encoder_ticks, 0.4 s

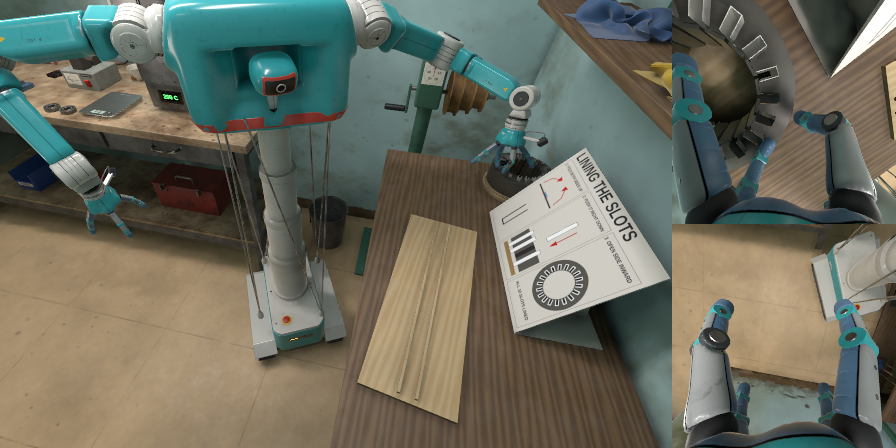R joints -11 91 -48 120 65 -51 8, 102 -485 918, -25 2 -97, 87 45 -21, 126, tips 0 -73 123, 72 0 123, 0 72 123, -72 0 123. L joints -28 66 21 80 -96 71 -47, 233 699 1000, 23 -10 -97, 93 -28 25, 34, tips 0 23 123, 96 0 108, 0 -24 123, -96 0 108. Torso joints 652. Base. Camera 933 -71 1605, -67 21 -71, 26 96 3
1919,3087,1498,3419,2787,1462,2144,126,0,-73,123,72,0,123,0,72,123,-72,0,123,1730,2803,2288,2953,955,2853,1517,34,0,23,123,96,0,108,0,-24,123,-96,0,108,652,0,0,2048

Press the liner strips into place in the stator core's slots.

1919,3087,1498,3418,2788,1462,2143,126,0,-73,123,72,0,123,0,72,123,-72,0,123,1750,2862,2263,2926,964,2917,1533,33,0,23,123,96,0,108,0,-23,123,-96,0,109,652,0,0,2048
